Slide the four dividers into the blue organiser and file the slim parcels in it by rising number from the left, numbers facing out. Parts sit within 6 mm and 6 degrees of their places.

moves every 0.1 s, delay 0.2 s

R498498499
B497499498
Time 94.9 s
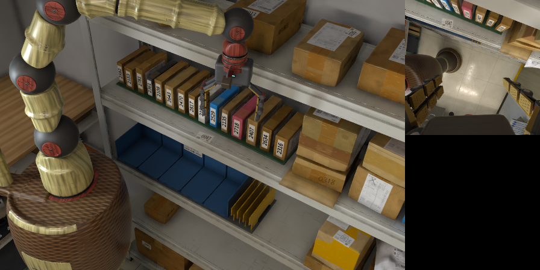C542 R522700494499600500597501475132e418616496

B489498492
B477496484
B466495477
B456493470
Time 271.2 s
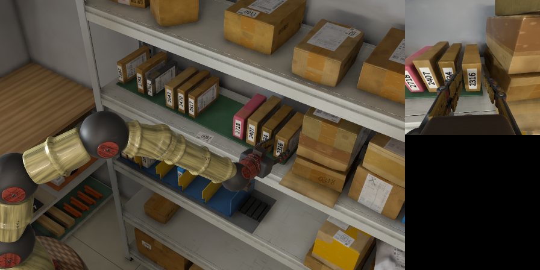C542 R565759521556534576581500441052e446672441

R502500505
hold
hold
R498497500500500500460
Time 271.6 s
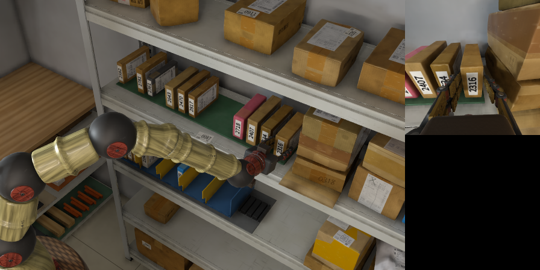C542 R567760524556534576581500441052e448674443

R498498500500500500460
R498498500500500500460
hold
hold
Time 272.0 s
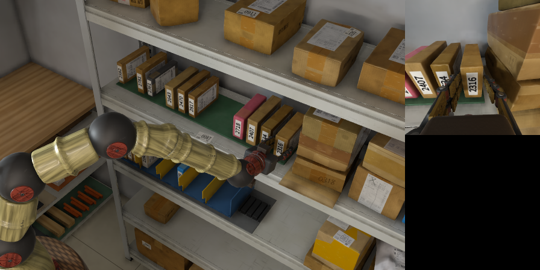C542 R567760524556534576581500441052e448674443

R498498500500500500460
R498498500500500500490
R498498500500500500490
R498498500500500500490
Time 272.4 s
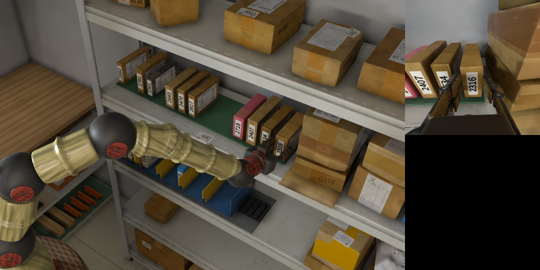C542 R567760524556534576581500441045e448674443

hold
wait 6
R498497499
R497496498
hold
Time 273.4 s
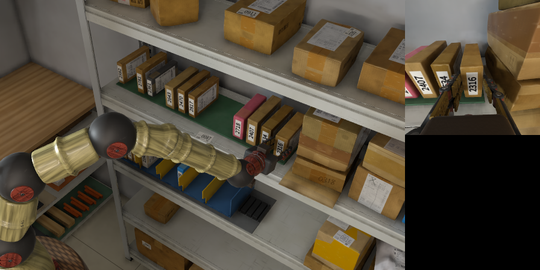C542 R567760524556534576580500441045e448674443

hold
hold
R492495490e496502496
R484491480
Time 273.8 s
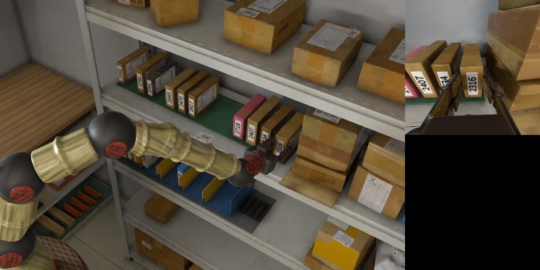C542 R567759524555535575581500441045e447673443

R474489467
R469488460
R466492455
R467493455
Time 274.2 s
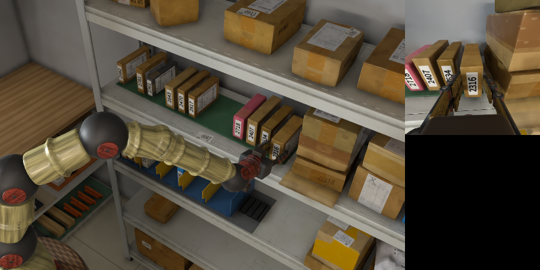C542 R558757512556535575580500440045e439667436

R467494456
R467495456
R466496455500499499500
R466497456500498499500
